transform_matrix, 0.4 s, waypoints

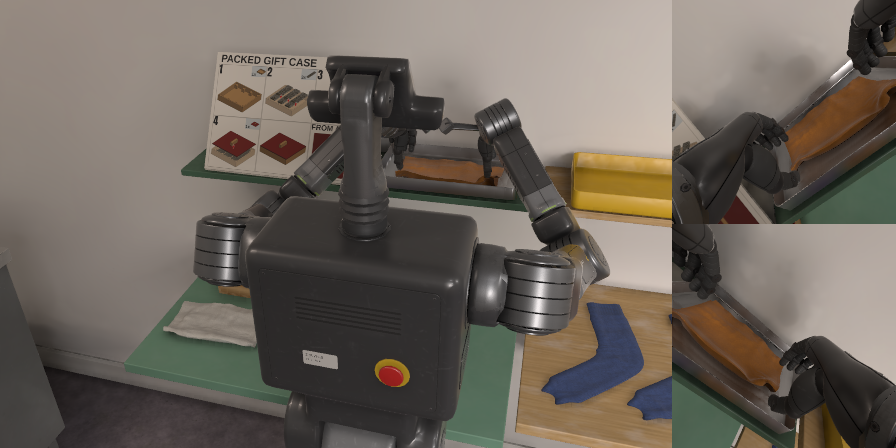R 636 -104 1165, 28 -1 -96, 95 10 28, 48, tips 15 15 124, 21 78 126, 4 79 125, -13 79 122, -28 81 109. L 637 87 1164, 29 0 -96, -95 11 -28, 49, tips 15 -15 125, 21 -79 125, 4 -79 125, -13 -79 122, -27 -81 109. Base. Camera -719 -209 1788, 82 29 -50, 30 -95 -5
right matrix: -0.095 0.954 0.283 0.636 0.995 0.101 -0.005 -0.104 -0.033 0.281 -0.959 1.165; gripper: 0.048; thumb: 0.015 0.015 0.124; index: 0.021 0.078 0.126; middle: 0.004 0.079 0.125; ring: -0.013 0.079 0.122; little: -0.028 0.081 0.109
left matrix: -0.106 -0.952 0.286 0.637 -0.994 0.110 -0.001 0.087 -0.031 -0.284 -0.958 1.164; gripper: 0.049; thumb: 0.015 -0.015 0.125; index: 0.021 -0.079 0.125; middle: 0.004 -0.079 0.125; ring: -0.013 -0.079 0.122; little: -0.027 -0.081 0.109
base: 0.000 0.000 0.000

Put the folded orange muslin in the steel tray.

right matrix: -0.095 0.946 0.310 0.586 0.995 0.100 -0.002 -0.105 -0.033 0.309 -0.951 1.193; thumb: 0.015 0.016 0.124; middle: 0.004 0.078 0.125; little: -0.027 0.081 0.109
left matrix: -0.105 -0.946 0.307 0.587 -0.994 0.110 -0.002 0.089 -0.032 -0.305 -0.952 1.193; index: 0.021 -0.078 0.125; middle: 0.004 -0.078 0.125; ring: -0.013 -0.080 0.122
